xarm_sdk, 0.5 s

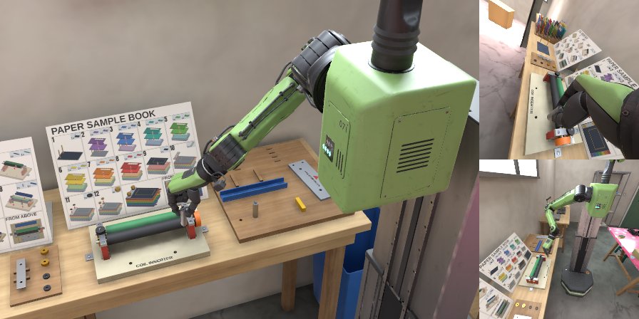R 321 -391 153, 6 -3 -100, 89 -46 7, 2, tips 15 35 124, 16 59 125, 7 44 63, -10 42 56. Base. Camera 491 632 1052, -24 -78 -58, -95 31 -1
arm.set_servo_cartesian([321.4, -390.8, 153.3, 176.2, 0.0, 62.6])
arm.set_gripper_position(17)
arm.move_thumb(15.3, 34.6, 123.7)
arm.move_index(15.7, 58.9, 125.3)
arm.move_middle(6.5, 44.1, 63.3)
arm.move_ring(-10.0, 42.5, 55.9)
base.move(0.0, 0.0, 0.0)

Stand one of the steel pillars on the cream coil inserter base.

arm.set_servo_cartesian([321.8, -390.6, 153.2, 176.2, 0.0, 62.6])
arm.set_gripper_position(0)
arm.move_thumb(18.4, 62.2, 111.1)
arm.move_index(21.6, 30.3, 110.8)
arm.move_middle(6.4, 44.0, 63.9)
arm.move_ring(-9.9, 41.7, 56.3)
base.move(123.3, -0.1, -0.1)
